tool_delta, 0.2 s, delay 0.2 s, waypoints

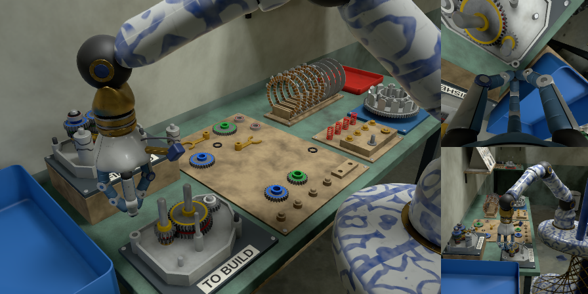R -165 420 516, 0 100 0, -66 0 -75, 4, tips 0 -8 146, 8 5 146, -10 6 146. Base. Camera 528, -1 51 86, 100 3 0

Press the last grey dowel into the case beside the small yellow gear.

R500502519499499500502t500515491i478491486m521488485 B500499500
